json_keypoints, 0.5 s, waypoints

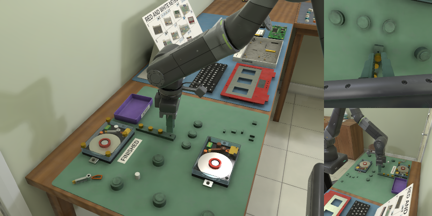R 591 -47 48, 0 1 -100, -25 97 1, 13. Base. Camera 320 574 616, 35 -73 -59, -91 -42 -2
{"arm": {"points": [591.3, -47.7, 168.4, 595.5, -63.0, 48.3, 587.4, -31.0, 48.5]}, "base": [0.0, 0.0, 0.000]}

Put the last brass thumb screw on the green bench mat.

{"arm": {"points": [592.3, -46.9, 158.1, 594.1, -56.2, 38.1, 589.8, -36.5, 38.2]}, "base": [-0.2, 0.1, 0.000]}
